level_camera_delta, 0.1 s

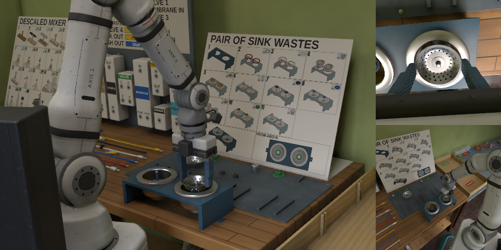R -6 523 1230, 0 100 1, 77 0 -63, 74. Camera 618, -1 29 96, 100 5 0

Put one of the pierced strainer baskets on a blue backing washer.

R500505500500500500494
